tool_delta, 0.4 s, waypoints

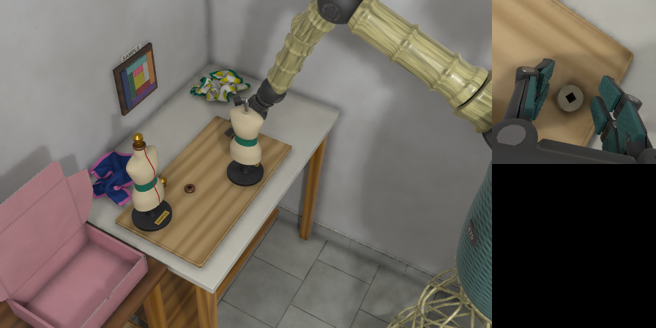R -21 1229 1370, -54 83 12, 21 0 98, 59. Base. Camera 1276, 1 72 70, 100 -1 0

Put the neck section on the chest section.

R497500508500500500500 B500500500
